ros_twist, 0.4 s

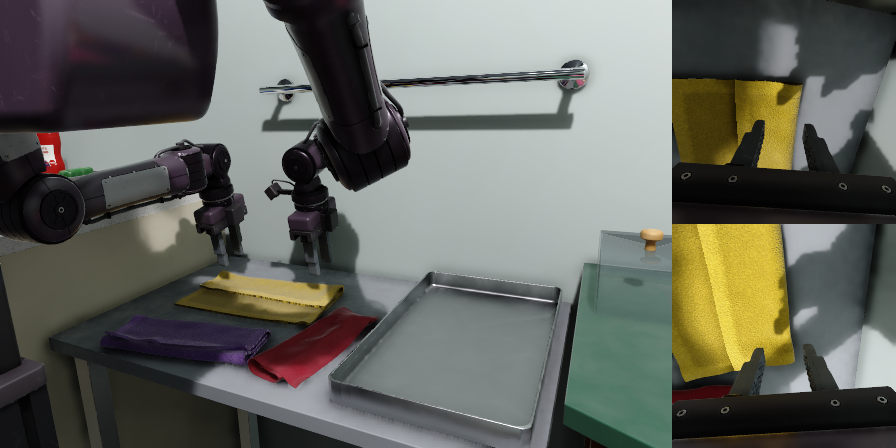R 561 22 790, 18 0 -98, 98 0 18, 42. L 548 233 789, 18 0 -98, 98 0 18, 42. Base. Camera -257 -432 1104, 86 44 -25, 44 -90 -4

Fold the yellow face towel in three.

right_twist: {linear: {x: 0.000, y: 0.000, z: 0.000}, angular: {x: 0.00, y: 0.00, z: 0.00}}
right_gripper: {position: 0.042}
left_twist: {linear: {x: 0.000, y: 0.000, z: 0.000}, angular: {x: 0.00, y: 0.00, z: 0.00}}
left_gripper: {position: 0.042}
cmd_vel: {linear: {x: 0.000, y: 0.000}, angular: {z: 0.000}}
